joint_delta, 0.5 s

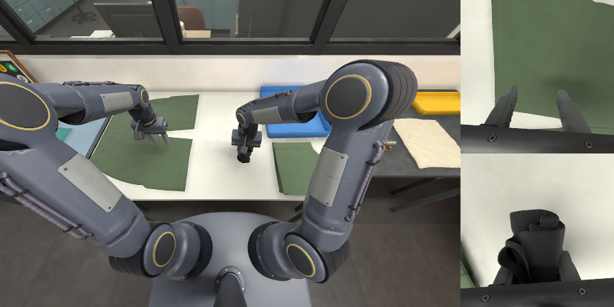R joints -27 38 -6 105 -21 47 44, 426 -62 871, 0 -1 -100, 11 99 -1, 36. L joints -5 22 -14 101 -18 56 1, 446 292 923, 0 0 -100, 1 100 0, 50. Torso joints 474. Base. Head 0 58. Camera 42 1 1473, 53 0 -85, 0 -100 0

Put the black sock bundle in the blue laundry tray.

R574469493467497530403499 B500500500 E500500
